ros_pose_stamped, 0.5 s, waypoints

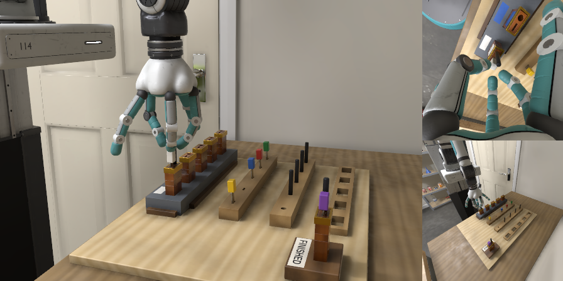R 433 13 143, -1 4 -100, 96 -27 -2, 20, tips 0 -18 147, 98 -32 141, 11 15 147, -10 14 146, -93 -30 143. Base. Camera 853 -639 343, -44 86 -25, 89 46 -1
pose: {position: {x: 0.4334, y: 0.0131, z: 0.1435}, orientation: {x: -0.797, y: -0.604, z: -0.008, w: 0.018}}
gripper: {position: 0.0197}
thumb: {thumb_x: 0.0000, thumb_y: -0.0178, thumb_z: 0.1466}
index: {index_x: 0.0984, index_y: -0.0319, index_z: 0.1407}
middle: {middle_x: 0.0111, middle_y: 0.0148, middle_z: 0.1466}
ring: {ring_x: -0.0101, ring_y: 0.0139, ring_z: 0.1464}
little: {little_x: -0.0934, little_y: -0.0301, little_z: 0.1426}
base: {forward: 0.0000, left: 0.0000, turn_left: 0.000}

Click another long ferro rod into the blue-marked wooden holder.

pose: {position: {x: 0.5116, y: 0.0561, z: 0.1614}, orientation: {x: -0.752, y: -0.659, z: -0.005, w: 0.012}}
gripper: {position: 0.0295}
thumb: {thumb_x: 0.0000, thumb_y: -0.0229, thumb_z: 0.1466}
index: {index_x: 0.1121, index_y: -0.0366, index_z: 0.1299}
middle: {middle_x: 0.0133, middle_y: 0.0181, middle_z: 0.1463}
ring: {ring_x: -0.0133, ring_y: 0.0185, ring_z: 0.1466}
little: {little_x: -0.1113, little_y: -0.0362, little_z: 0.1306}
base: {forward: -0.0002, left: 0.0003, turn_left: 0.000}
